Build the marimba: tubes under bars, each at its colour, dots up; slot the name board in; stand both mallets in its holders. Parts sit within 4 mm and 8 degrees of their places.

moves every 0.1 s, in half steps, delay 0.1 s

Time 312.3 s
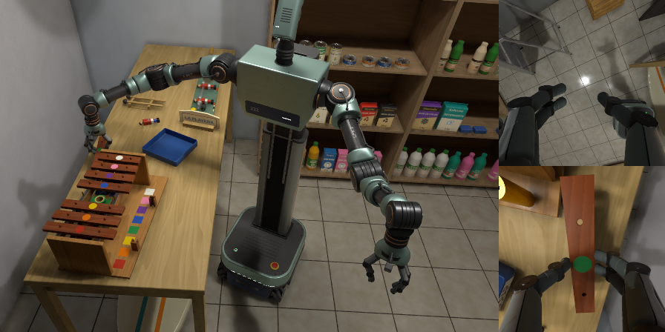C542 R346793591502600498401501486031t500477645i512524646m488524646e414719628 L607739397501598478413512548045t500532645i512469646m488469646e609716481

R497396437481492490500
R504400432482488491500
R512406418485476494500
R520418407487464500500
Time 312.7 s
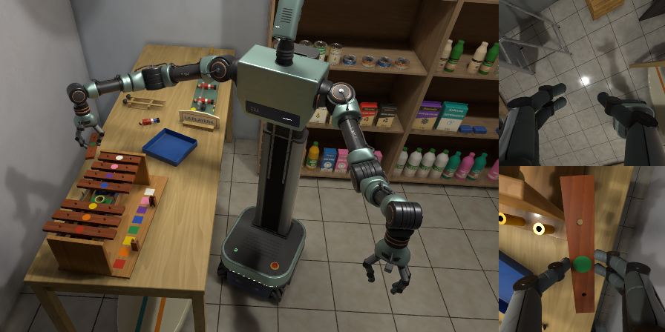C542 R345773577510598485402506479031t500477645i512524646m488524646e411716620 L607739397501598478413512548045t500532645i512469646m488469646e609716481

R530436393493454505500
R535452387498450508500
R541466386501448512500
R544476383502446513500
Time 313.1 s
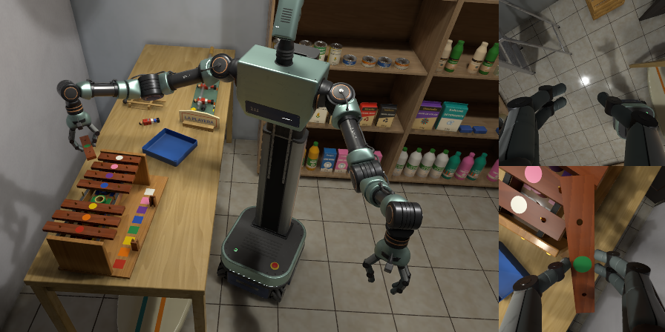C542 R350759554513598483414503449031t500477645i512524646m488524646e411718603 L607739397501598478413512548045t500532645i512469646m488469646e609716481

R547482382502448513500
R549484383502450513500
R549488386504452514500
R554490386507452513500
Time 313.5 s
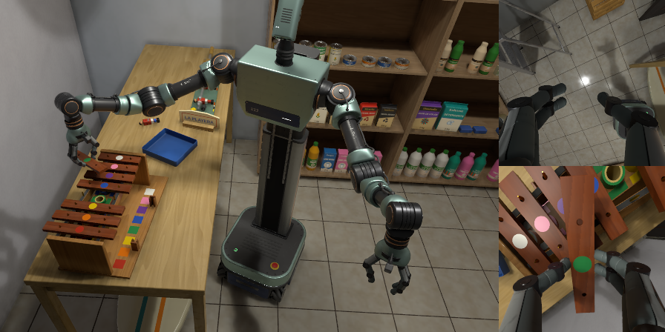C542 R359755528509599490441497419031t500477645i512524646m488524646e415720580 L607739396501598478413512548045t500532645i512469646m488469646e609716481

R557492392508452511500
R557496401506454510500
R551502421506462510500
R541506445505470507500
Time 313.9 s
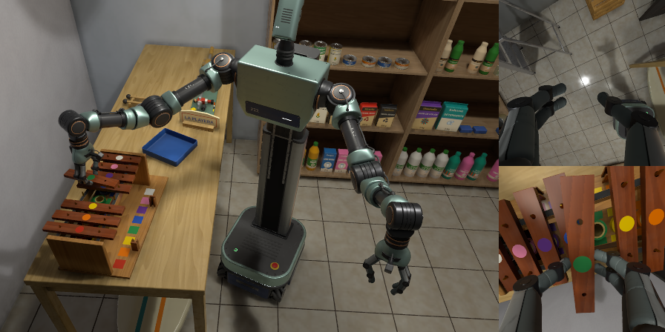C542 R371754504503600497474498403031t500477645i512524646m488524646e425716559 L607739396501598479413511548045t500532645i512469646m488469646e609716481

R525514470503482504500
R512520490499494502500
hold
R500502504
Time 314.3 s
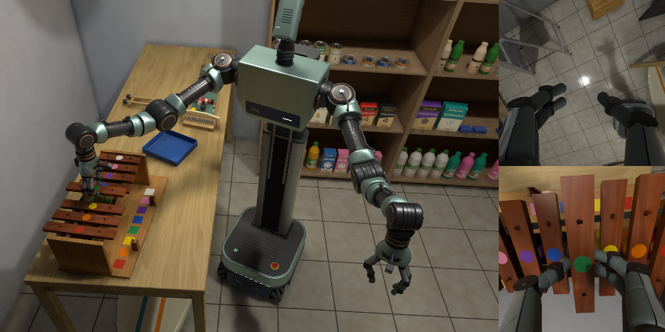C542 R377757495500600500489500401031t500477645i512524646m488524646e430716553 L607739396501598479413511548045t500532645i512469646m488469646e609717481

R500498504500500500500
R503498504
hold
hold
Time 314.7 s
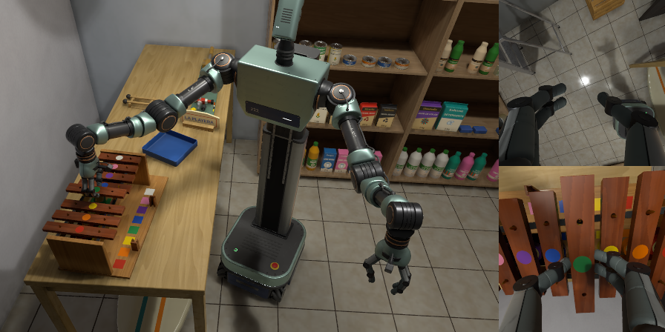C542 R377758495500600500489500401031t500477645i512524646m488524646e430716553 L607739396501598479413511548045t500532645i512469646m488469646e609716481

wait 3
R502498505
hold
R502498505
hold
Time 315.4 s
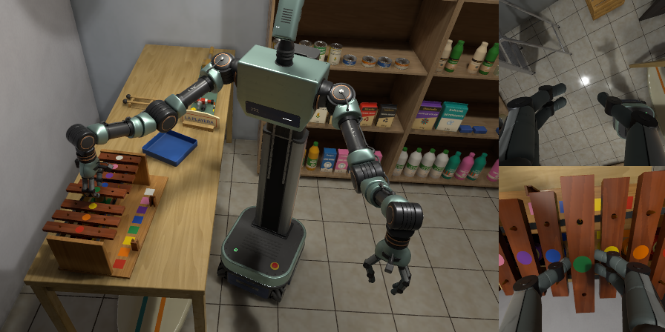C542 R377758495500600500489500401031t500477645i512524646m488524646e430716553 L607739396501598479413511548045t500532645i512469646m488469646e609716481

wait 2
R503502504
R503508504498500499500
R503514504
R503516504
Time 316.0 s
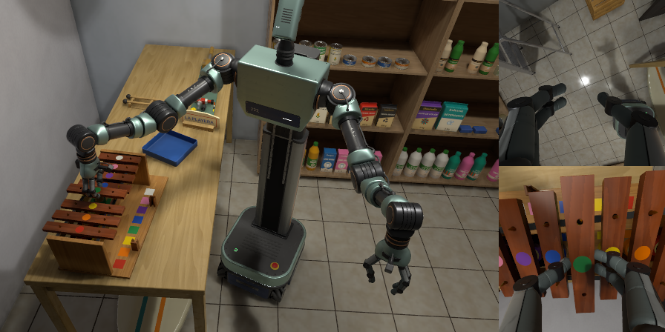C542 R377759495500600500489500401031t500477645i512524646m488524646e430717554 L607739396501598479413511548045t500532645i512469646m488469646e609716481

R503520504
R503522504t500510497i500491498m500492498
R503514504t500503499i500497499m500497499
Rt500499500i500501500m500501500
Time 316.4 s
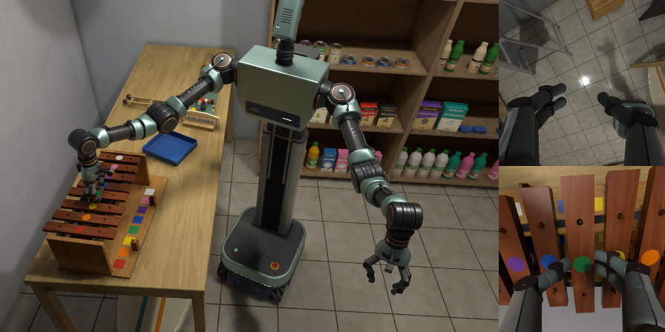C542 R377764495500600499489499401031t500476645i512524646m488524646e430719554 L607739396501598479413511548045t500532645i512469646m488469646e609716481

Rt500498500i500502500m500502500
R503498504t500498500i500502500m500502500
Rm500502500
Ri500501500
